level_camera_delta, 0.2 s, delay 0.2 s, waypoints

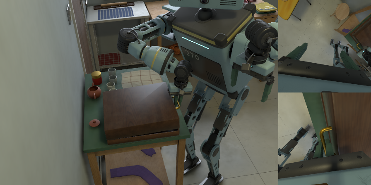R 144 925 1115, -10 99 0, -98 -10 -14, 10. L 342 594 772, 0 100 0, -63 0 78, 110. Base. Camera 998, -3 60 80, 100 6 0

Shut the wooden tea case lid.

R499508499500501500491 L500500500 B500500500
